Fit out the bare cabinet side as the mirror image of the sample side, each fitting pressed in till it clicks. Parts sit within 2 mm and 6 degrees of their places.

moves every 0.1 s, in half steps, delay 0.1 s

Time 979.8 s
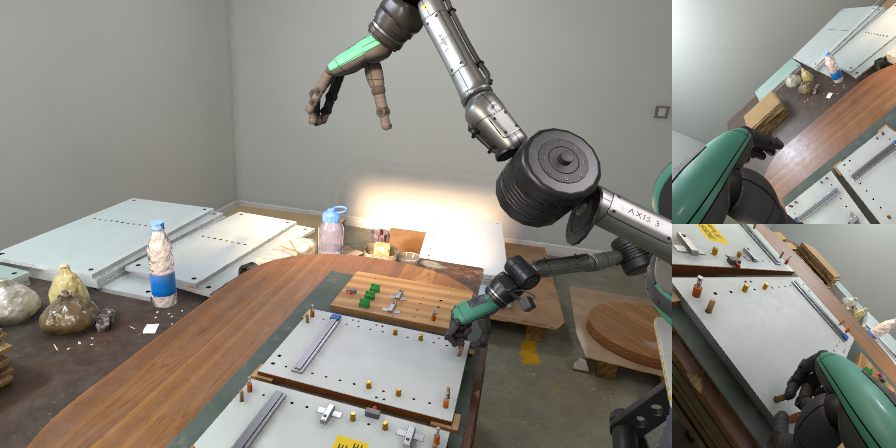C519 R579665503496600499400496501005t517530606i519558601m507544574r490540566l478539559e684615532 L508529463500600501590501455096t515512623i521394624m504394625r487393622l472396602e563538399

Ri495515514
Ri495516513
Ri496516512
Ri496516511
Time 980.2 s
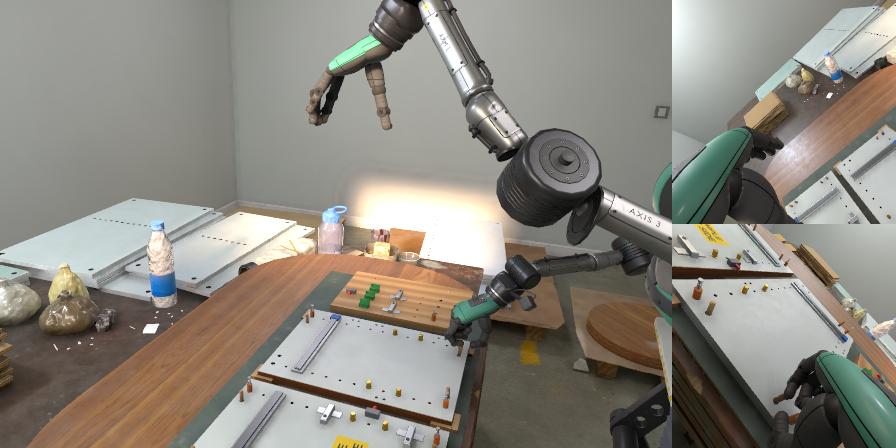C519 R579665503496600499400496501008t517530606i518562606m507544574r490540566l478539559e685615532 L508529462500600501590501456096t515512623i521394624m504394625r487393622l472396602e563538399

hold
hold
hold
hold
hold
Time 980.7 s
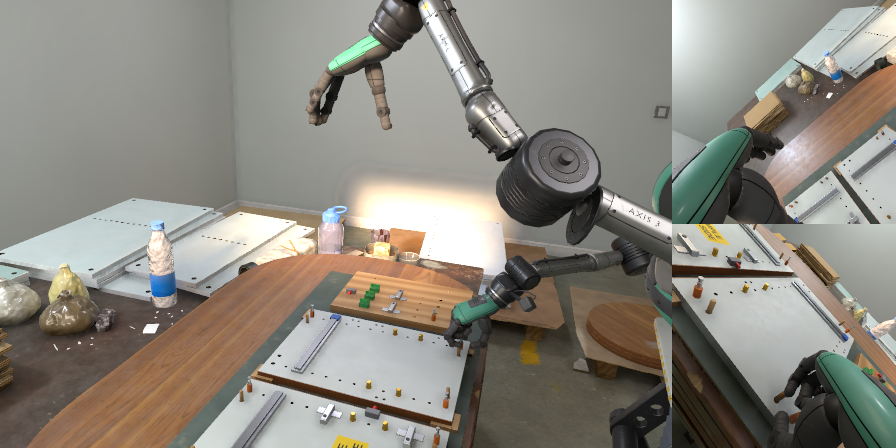C519 R579665503496600499400496501008t517530606i518563606m507544574r490540566l478539559e685615532 L508529462500600501590501455096t515512623i521394624m504394625r487393622l472396602e563538400

R506520505
R502508502
R500500502
R496496502
R498496502i498509504
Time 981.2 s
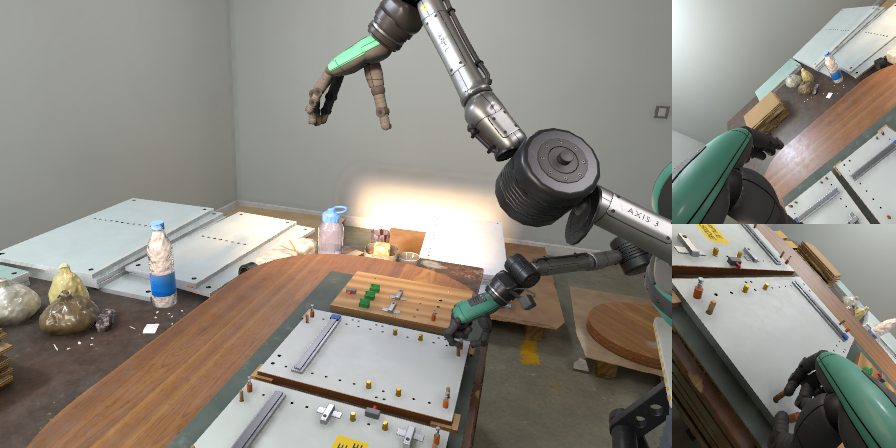C519 R579664503498600499400498501010t517530606i517567611m507544574r490540566l478539559e684615533 L507529463500600501590500455096t515512623i521394624m504394625r487393622l472396602e563538400

R496494502i498507502
R498486502i499505501
R498474500i501496497
R500456500i502491495
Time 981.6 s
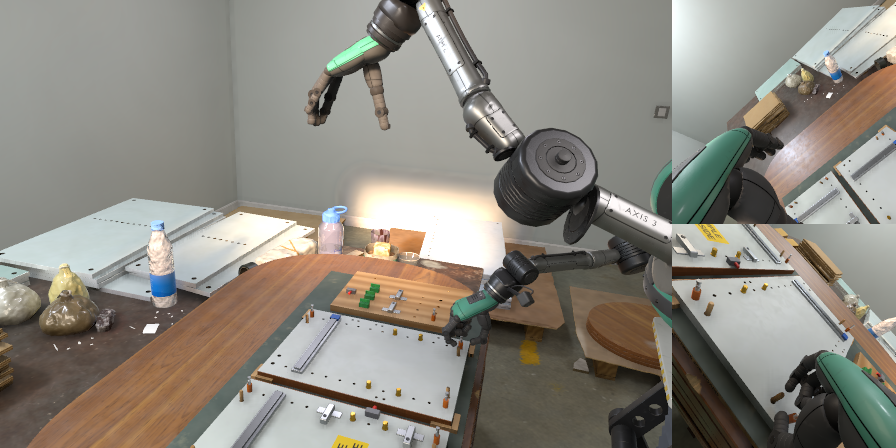C519 R579663504499600500400499501013t517530606i516574614m507544574r490540566l478539559e683615533 L507529463500600501590500455096t515512623i521394624m504394625r487393622l472396602e563538400

R500442500i502492495
R500440500i501495497
R500448500
R500470500
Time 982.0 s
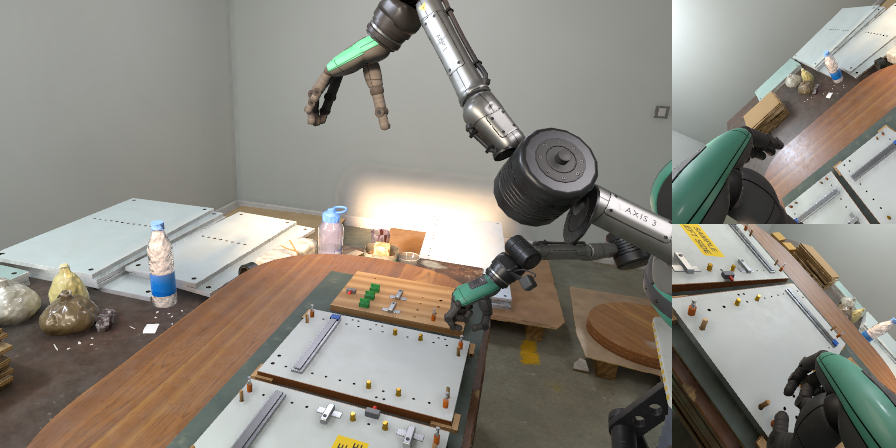C519 R579651504499600500400499501008t517530606i518564608m507544574r490540566l478539559e681612536 L507529463500600501590500455096t515512623i521394624m504394625r487393622l472396602e563538400

R500488500
hold
hold
hold
B501503507
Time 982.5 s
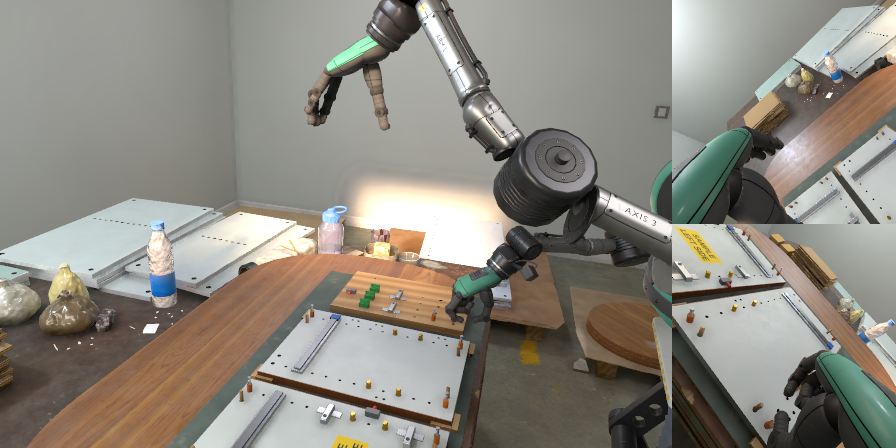C519 R579649504500600500400500501008t517530606i518564608m507544574r490540566l478539559e681611536 L507529463500600501590500455096t515512623i521394624m504394625r487393622l472396602e563538400

B504506521
B506510538
B508514552
B510518564
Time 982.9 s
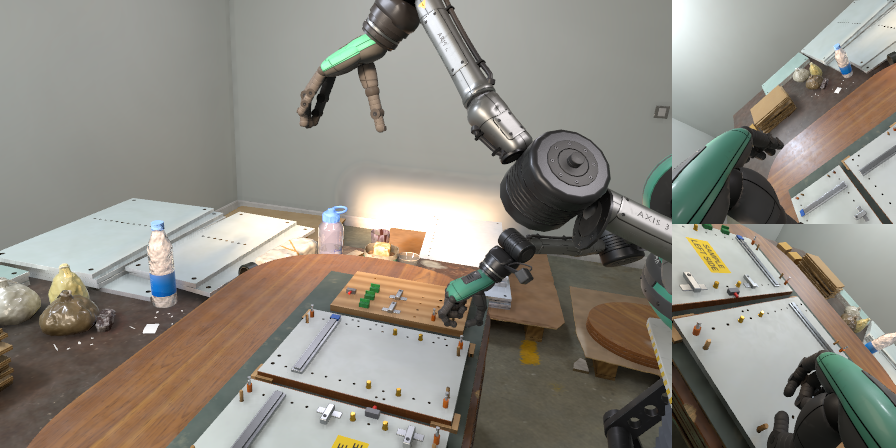C519 R570649494499600499400499492008t517530606i518564608m507544574r490540566l478539559e668611535 L502529448500600500593500464096t515512623i521394624m504394625r487393622l472396602e563538389

B512520572
B512521577
B511521578
B511520575
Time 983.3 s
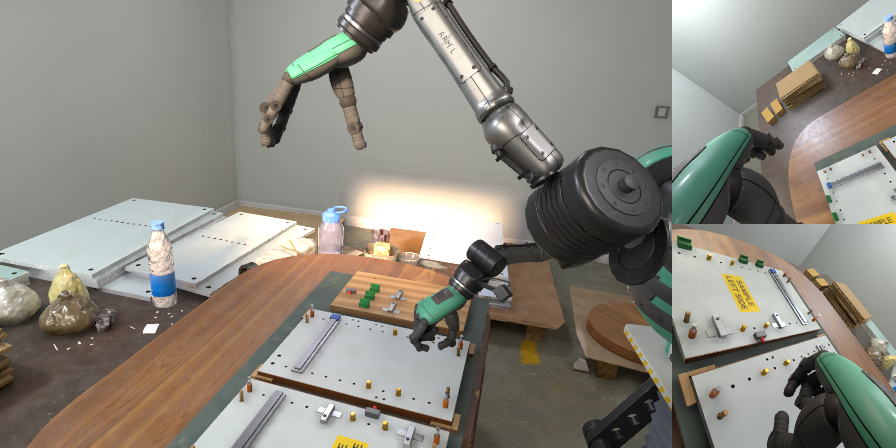C519 R549649469500600500404500471008t517530606i518564608m507544574r490540566l478539559e638611530 L492530409500600501599500484096t515512623i521394624m504394625r487393622l472396602e565538365

B510518568
B509516558
B507513546
B505508531
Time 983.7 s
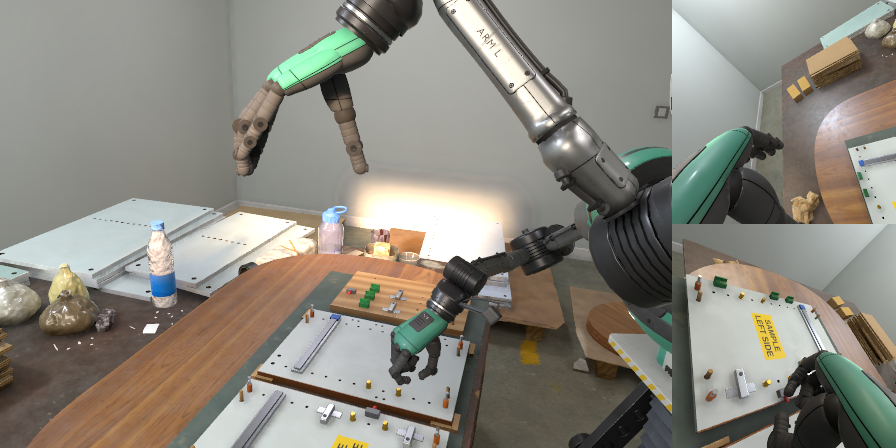C519 R538649445500600500410500456008t517530606i518564608m507544574r490540566l478539559e615611521 L492530376500600501600500501096t515512623i521394624m504394625r487393622l472396602e572538346

R502498504 B502504515
hold
hold
hold
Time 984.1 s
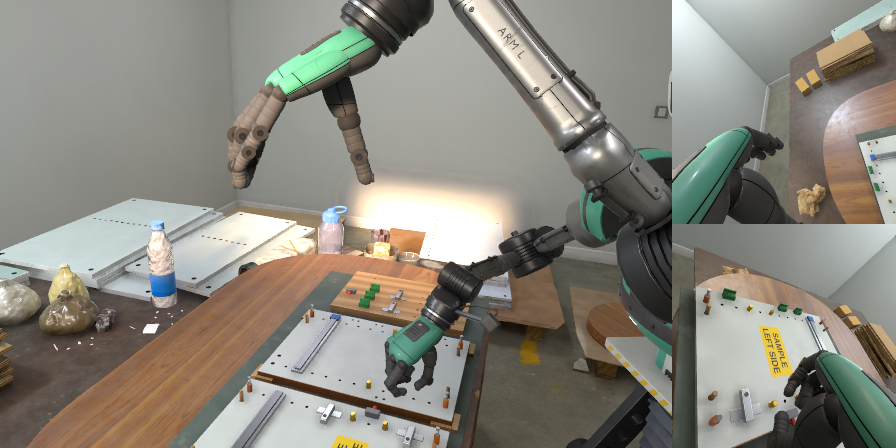C519 R537648442500600500412500453008t517530606i518564608m507544574r490540566l478539559e612611519 L493530372500600501600500504096t515512623i521394624m504394625r487393622l472396602e573538343

hold
hold
R503500508500504500500t500499500i500501500
R508500523500512500500
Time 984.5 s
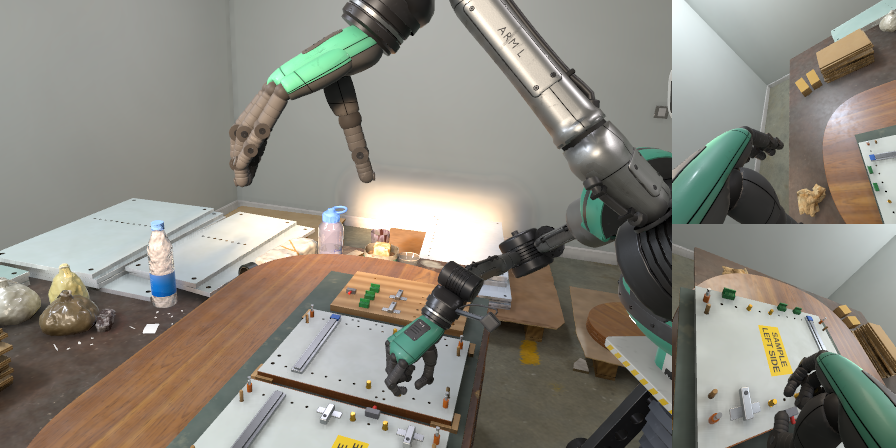C519 R537648442500600500411500454008t517530606i518564608m507544574r490540566l478539559e612611520 L493530372500600501600500504096t515512623i521394624m504394625r487393622l472396602e573538343

R515500546500522500500
R521500565500530500500
R524498577500536500500
R522498581500538500500
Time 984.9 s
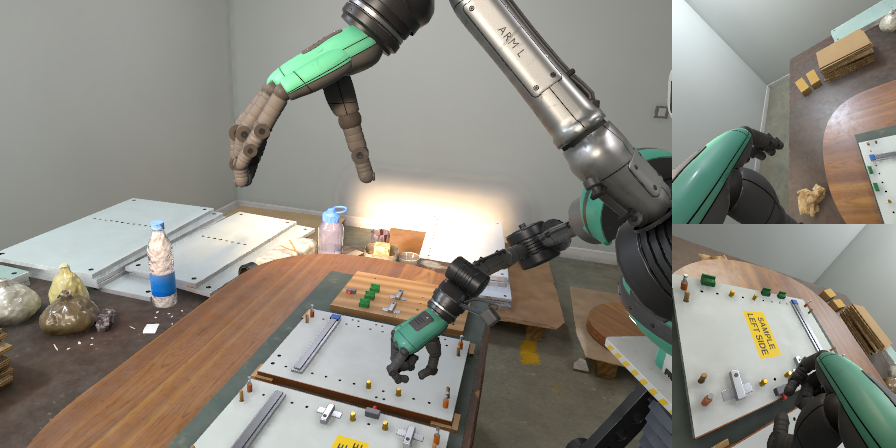C519 R540648452500600499405499468010t517529606i518565608m507544574r490540566l478539559e617608524 L493529372500600501600500503096t515512623i521394624m504394625r487393622l472396602e573538343

R510496581500538500500
R499494582500540500500
R493492586502540500500
R497494590502540498500
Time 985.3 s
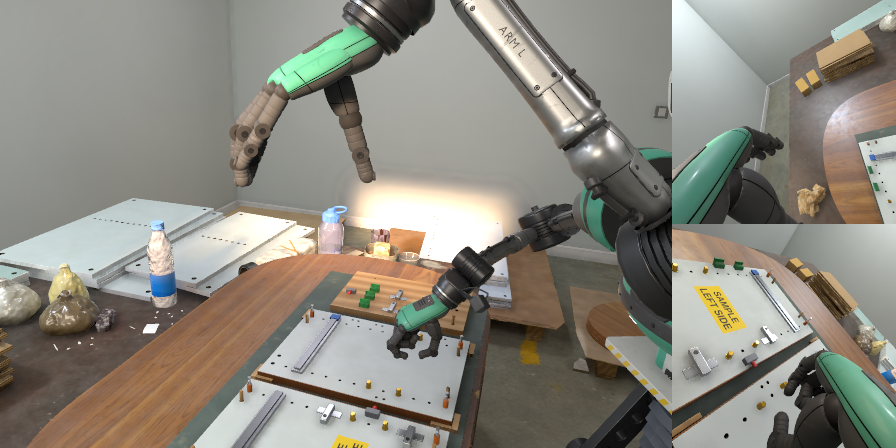C519 R542647468499600499400499495010t517529606i518565608m507544574r490540566l478539559e625600531 L493529372500600501600500504096t515512623i521394624m504394625r487393622l472396602e573538343

R502496593500540498500e519438530
R508496591500538500500
R512496580502534500500
R515498566502528500500
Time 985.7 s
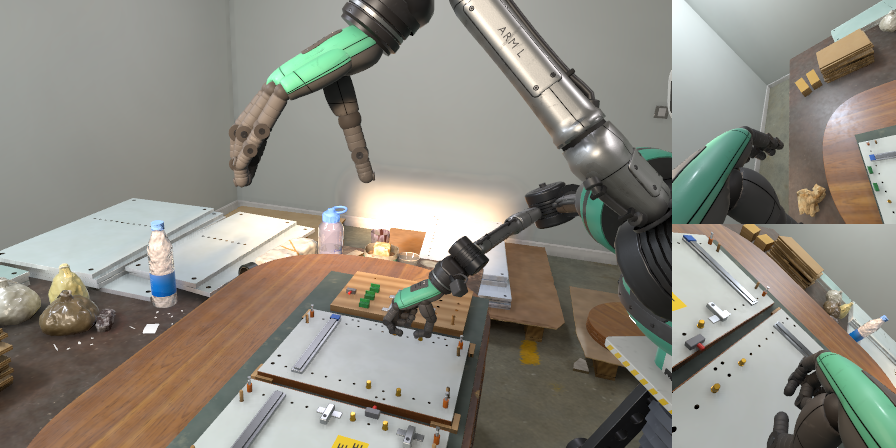C519 R543647488499600499403500524010t517529606i518565608m507544574r490540566l478539559e630584539 L493529372500600501600500504096t515512623i521394624m504394625r487393622l472396602e573538343

R516500558502526500500e506438515
R520504560500528500500e534484506
R527506571500532498500
R538508580500536498500
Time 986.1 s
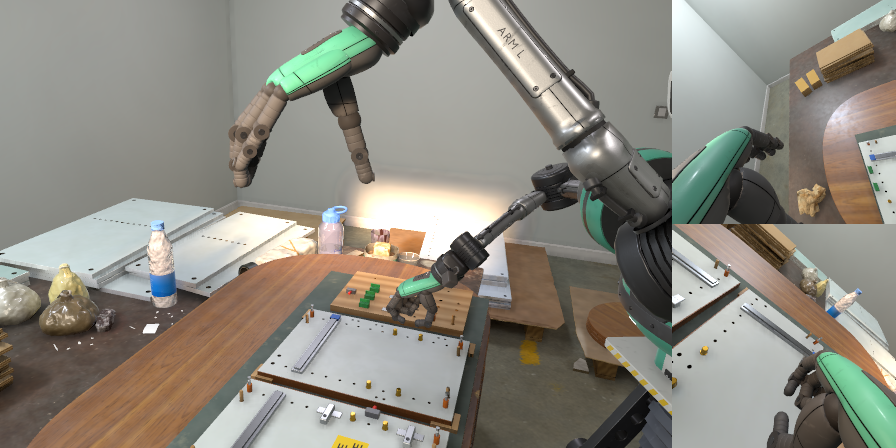C519 R546647500500600499410500543010t517529606i518565608m507544574r490540566l478539559e637580540 L493530372500600501600500504096t515512623i521394624m504394625r487393622l472396602e573538343

R546510583502540500500
R552516580502540500500
R555518574502540498500e565530475
R555518568502540498500
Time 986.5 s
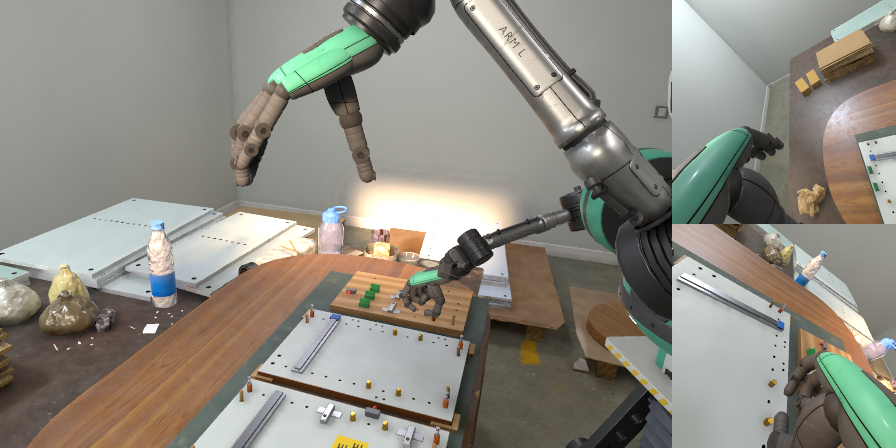C519 R556650516499600499425500566010t517529606i518565608m507544574r490540566l478539559e653590535 L494529372500600501600500503096t515512623i521394624m504394625r487393622l472396602e573538343

R554516564502540498500e558536466
R547518565500540500500e550544461
R539520572500540500500
R528520575502538498500
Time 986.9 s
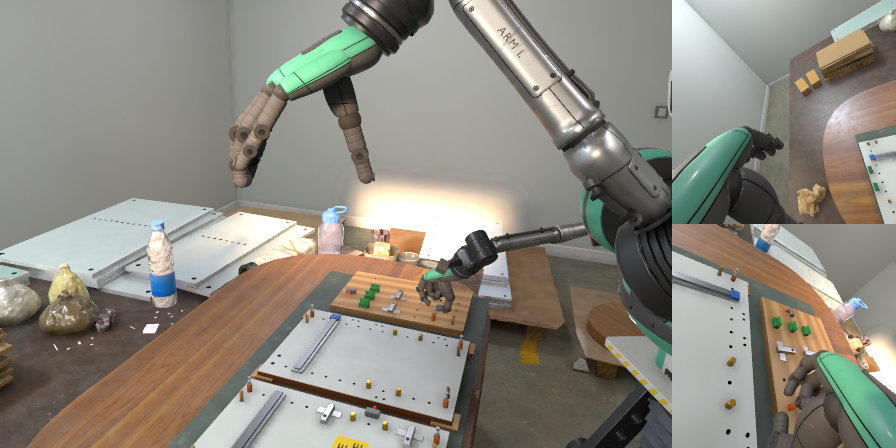C519 R565653530499600499446500584010t517529606i518565608m507544574r490540566l478539559e663597528 L493530372500600501600500504096t515512623i521394624m504394625r487393622l472396602e573538343

R525520573502536498500
R518520556500530500500
R512522537500522500500
R506516517502512500500
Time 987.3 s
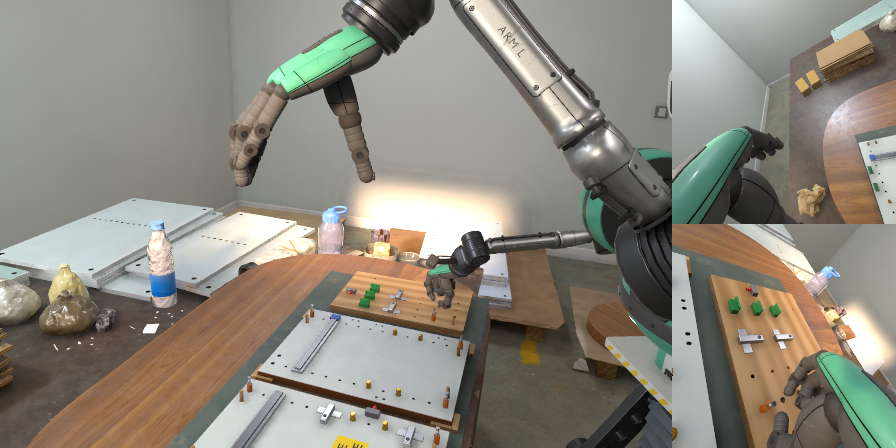C519 R568658542499600499465500594010t517529606i518565608m507544574r490540566l478539559e664601526 L493529372500600501600500504096t515512623i521394624m504394625r487393622l472396602e573538343

hold
R500500500
hold
hold
R494514497e491496507
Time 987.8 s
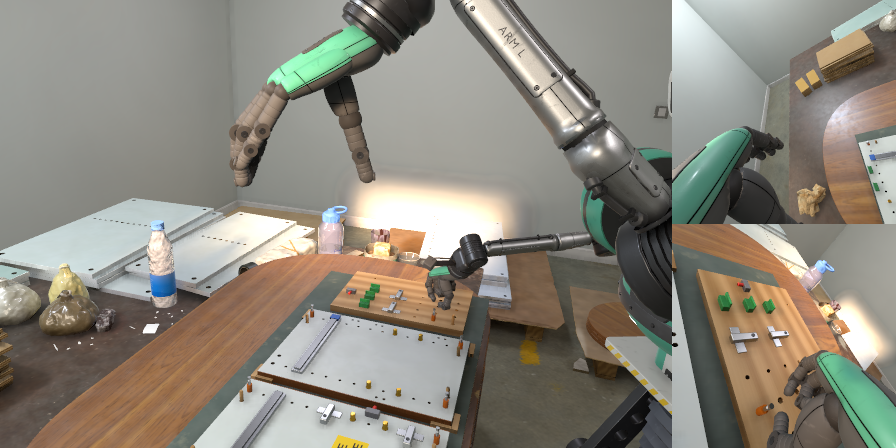C519 R569659543499600500467499594010t517529606i518565608m507544574r490540566l478539559e663601526 L493529372500600501600500504096t515512623i521394624m504394625r487393622l472396602e573538343

R488526495498498498500
R490536497
R496538498
R500534498
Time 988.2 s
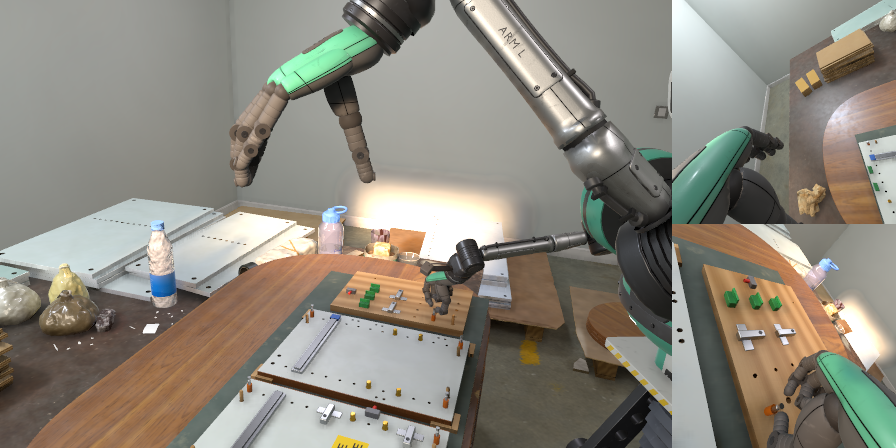C519 R567663542501600500466501594010t517529606i518565608m507544574r490540566l478539559e661601527 L493529372500600501600500504096t515512623i521394624m504394625r487393622l472396602e573538343

R502524498
hold
hold
hold
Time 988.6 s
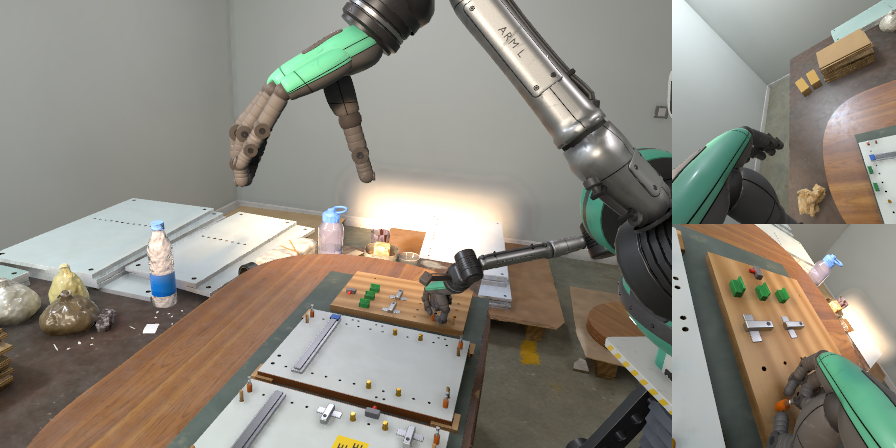C519 R567668542500600500466501594010t517529606i518565608m507544574r490540566l478539559e660602526 L493529372500600501600500504096t515512623i521394624m504394625r487393622l472396602e573538343

R500500500t500505500i500495500
hold
Ri500495500
Ri500495500
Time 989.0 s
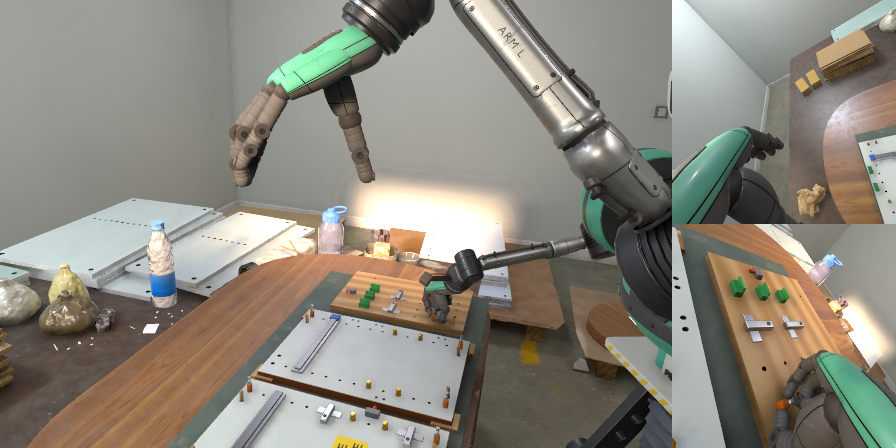C519 R567668542500600500466501594004t517534606i518561608m507544574r490540566l478539559e660602526 L493529372500600501600500504096t515512623i521394624m504394625r487393622l472396602e573538343

Ri500495500
Rt500501500i500495500
Rt500499500i500499499
Rt501502498i501498497m500500498r500500498l501501499
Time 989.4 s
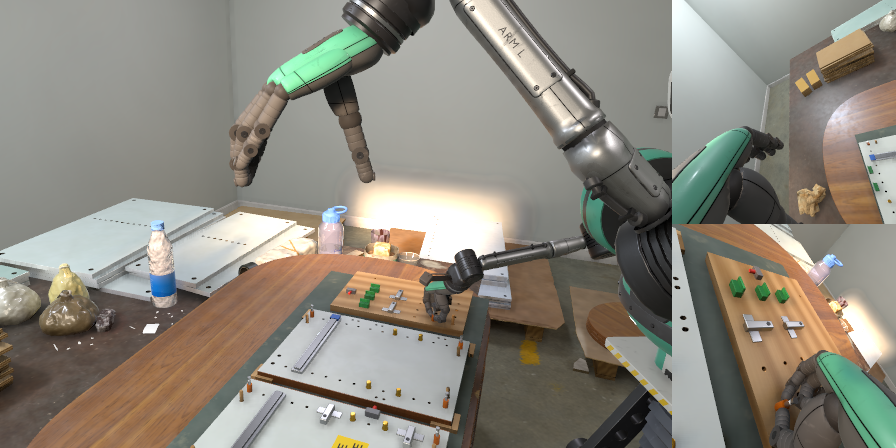C519 R567668542500600500466501594001t517534607i518557609m507544574r490540566l478539559e660602526 L493529372500600501600500504096t515512623i521394624m504394625r487393622l472396602e573538343

Rm500500497r500500497l501501497
Rt501504498i501496499m500500497
Rt500503499m500500497r500500497l500500497
Rm500500497r500500497
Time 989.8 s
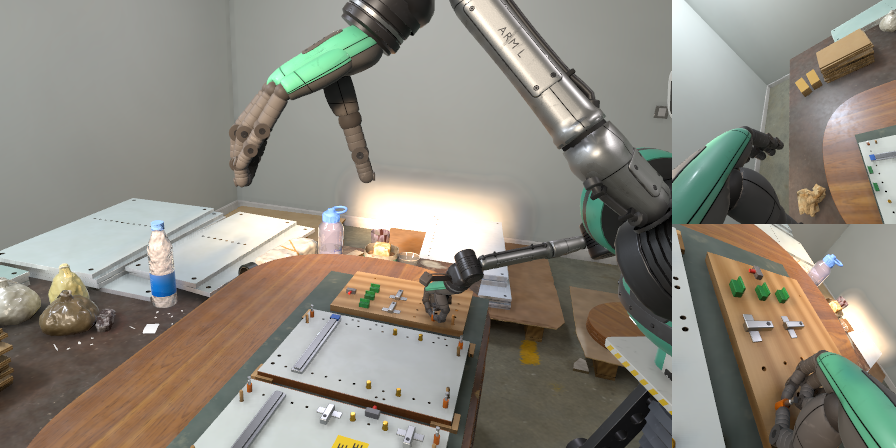C519 R567668542500600500466501594000t518535605i519556608m507544571r490540563l479540556e660602526 L493529372500600501600500504096t515512623i521394624m504394625r487393622l472396602e573538343

Rt500503499m500500497r500500497l500500498
R500498500m500500497r500500497l500501498
R500488500
R500472500m500500497r500501498l500501498
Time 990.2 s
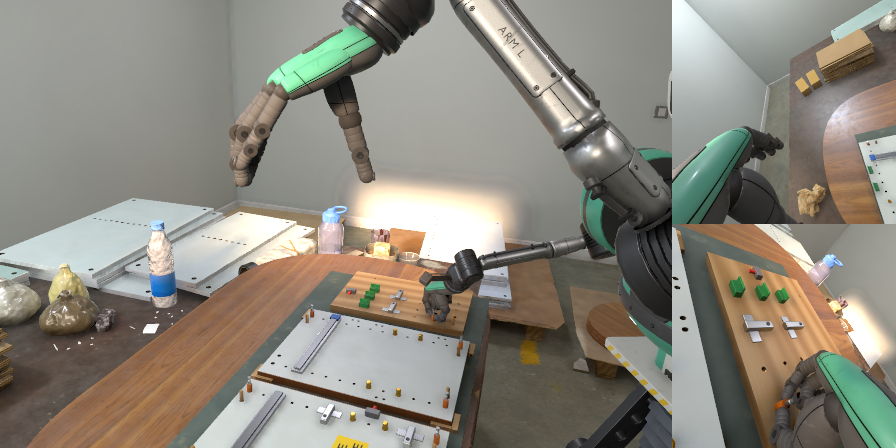C519 R567668542500600500466501594000t518535606i519556608m507544567r490540559l479540554e660602526 L493529372500600501600500504096t515512623i521394624m504394625r487393622l472396602e573538343

R500450500e507484507
R494434497500498500500e503484508
R467432485500490502500m500501499r499501499e480482518
R437442469500482502500
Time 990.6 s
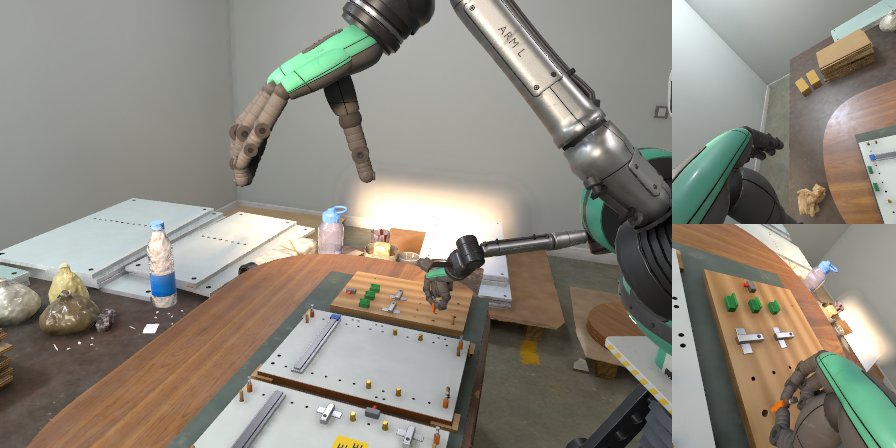C519 R565656541500600500464500593001t518535606i519556608m507544565r490541558l478541552e660600528 L493529372500600501600500504096t515512623i521394624m504394625r487393622l472396602e573538343

R412458457502476502500
R401472451502476500500e408478535
R397482449500476500500e400470532
R399484449500476502500
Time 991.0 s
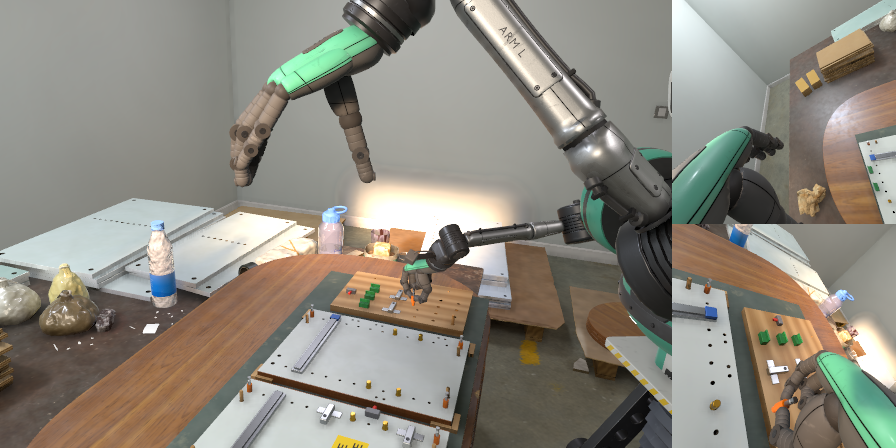C519 R547650532500600501449499586001t518535606i519556608m507545564r490541558l478541552e642595535 L493529372500600500600500504096t515512623i521394624m504394625r487393622l472396602e573538343

R401486449500476504500
R401486447500476504500
R399490445500474502500
R397494445500474502500
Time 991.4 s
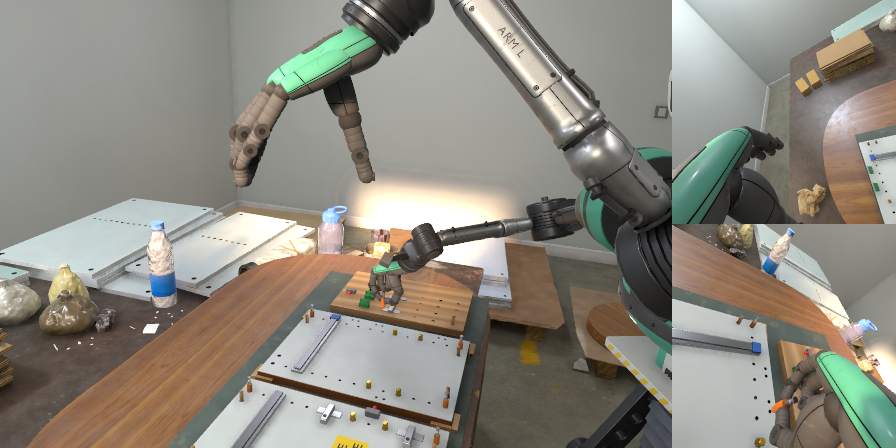C519 R527647522499600501436498577001t518535606i519556608m507545564r490541558l478541552e625598532 L493529372500600500600500504096t515512623i521394624m504394625r487393622l472396602e573538343

R397498445502474502500
R397500443502474504500
R399504443502474504500
R399510443500476502500
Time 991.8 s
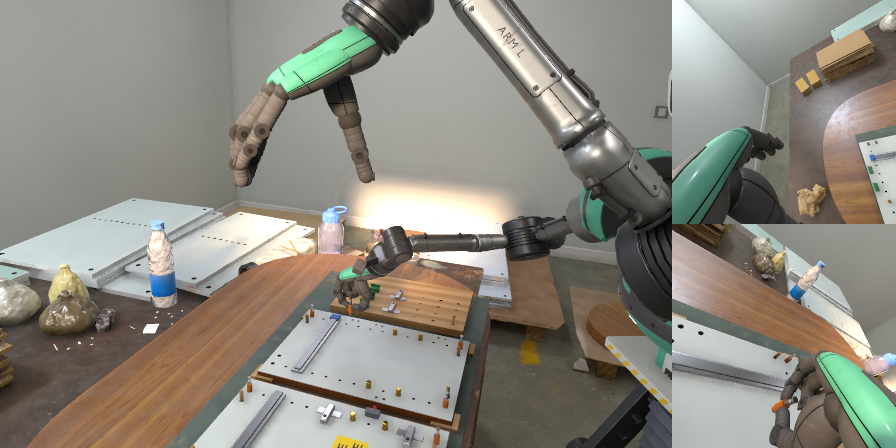C519 R507647512497600502424496565001t518535606i519556608m507545564r490541558l478541552e609606522 L493530372500600500600500504096t515512623i521394624m504394625r487393622l472396602e573538343

R399512443500476502500
R399514443502476504500
R401514445502474504500
R401516445502474504500
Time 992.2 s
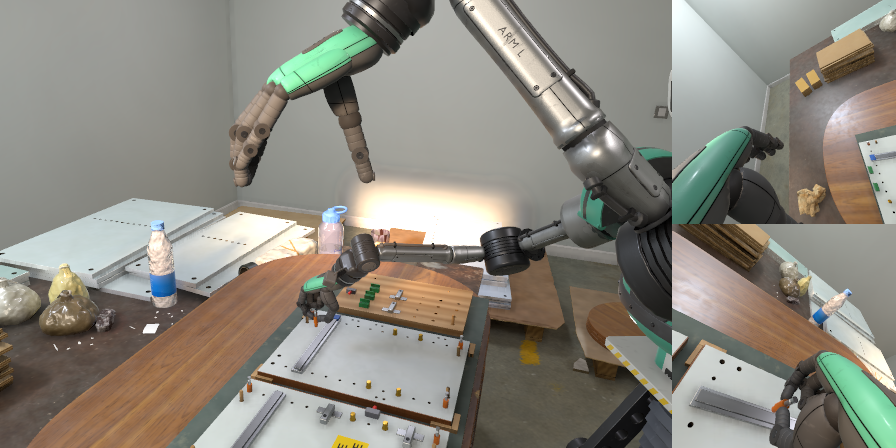C519 R487649502496600502414496551001t518535606i519556608m507545564r490541558l478541552e593608509 L493529372500600500600500504096t515512623i521394624m504394625r487393622l472396602e573538343

R403520446502476502500
R409530446502476502500
R432544459502480502500
R461554474500486504500
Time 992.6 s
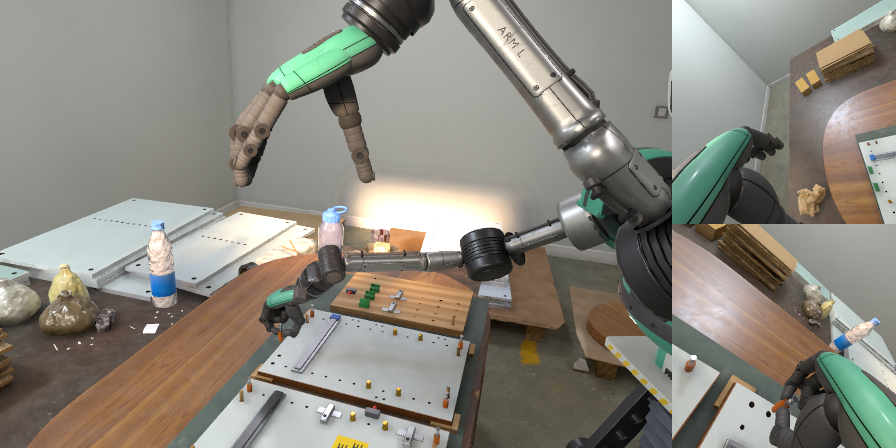C519 R471654494495600502408495539001t518535606i519556608m507545564r490541558l478541552e582604497 L493529372500600500600500504096t515512623i521394624m504394625r487393622l472396602e573538343

R483552486500492504500
R495538493
R500520496
R502508498500500500500
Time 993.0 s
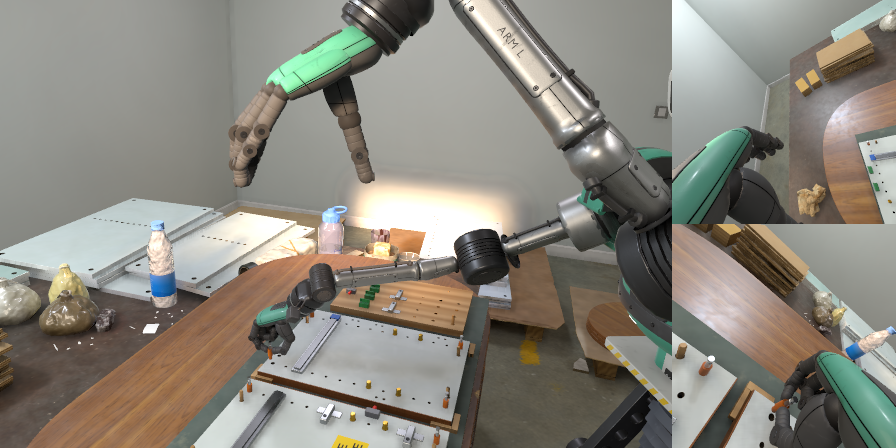C519 R467662492494600502406494534001t518535606i519556608m507545564r490541558l478541552e577602489 L493529372500600501600500504096t515512623i521394624m504394625r487393622l472396602e573538343

hold
hold
R500500498
R502502500
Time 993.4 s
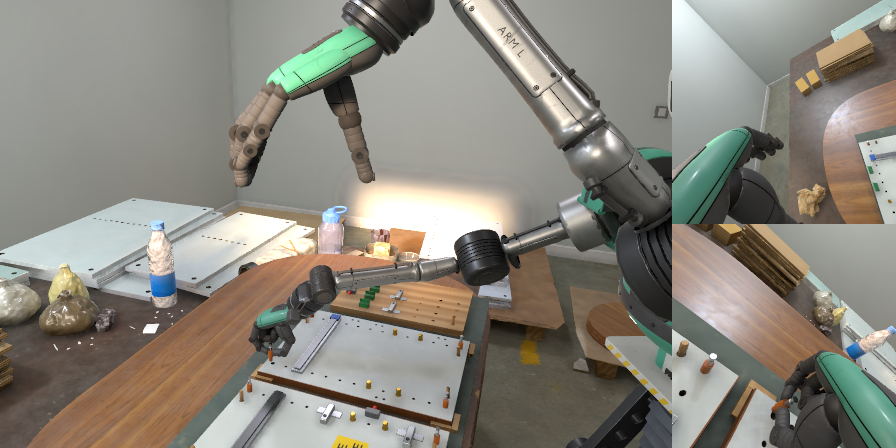C519 R467663492494600502406494534001t518535606i519556608m507545564r490541558l478541552e577602489 L493529372500600501600500504096t515512623i521394624m504394625r487393622l472396602e573538343

R503506506500502500500
R505508511
R503508510
R501506506500502502500
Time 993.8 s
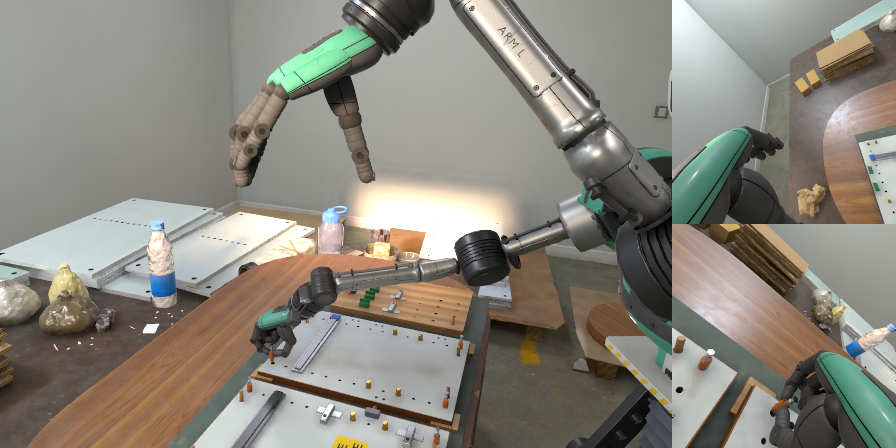C519 R468664493494600502407494535001t518535606i519556608m507545564r490541558l478541552e577602489 L493529372500600501600500504096t515512623i521394624m504394625r487393622l472396602e573538343

hold
R502500500
hold
hold
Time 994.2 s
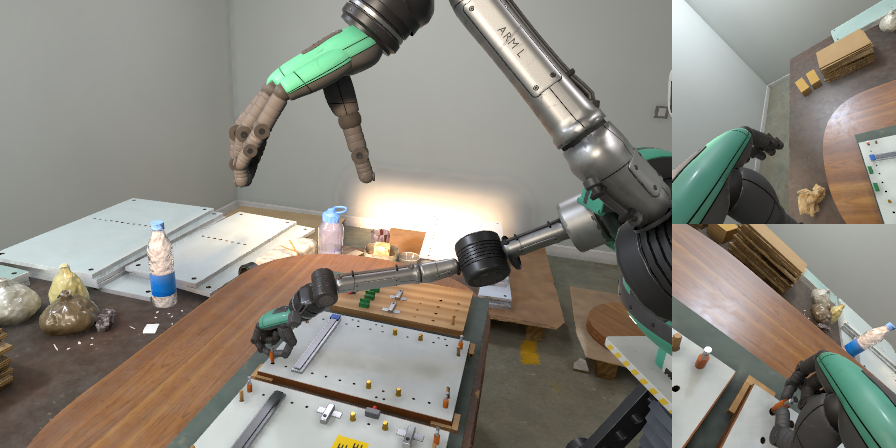C519 R468665494493600502407493536001t518535606i519556608m507545564r490541558l478541552e577603490 L493529372500600501600500504096t515512623i521394624m504394625r487393622l472396602e573538343

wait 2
R500500500500500498500
R500502502
R500502500
R502504500
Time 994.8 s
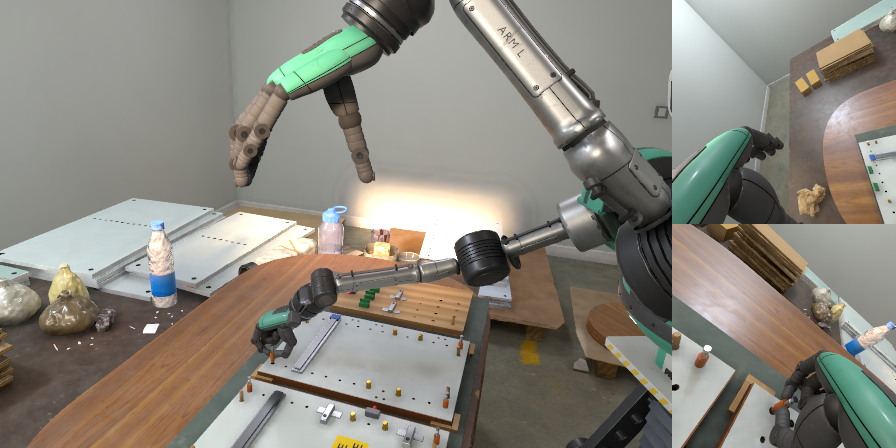C519 R468665494494600502407494536001t518535606i519556608m507545564r490541558l478541552e577603489 L493529372500600501600500504096t515512623i521394624m504394625r487393622l472396602e573538343

R502506500
R500510500
R500510500
R500510500
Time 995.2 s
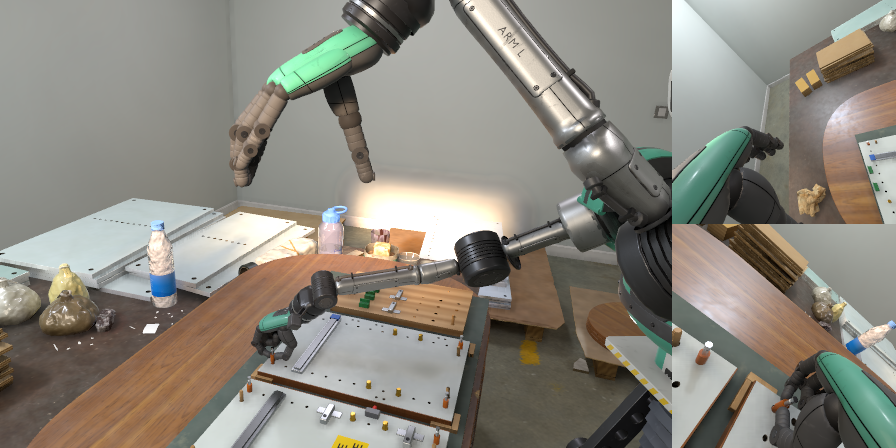C519 R468667494494600502407494536001t518535606i519556608m507545564r490541558l478541552e577603488 L493529372500600501600500504096t515512623i521394624m504394625r487393622l472396602e573538343

Rt501503499i500496497r500501500
hold
R500500500
hold
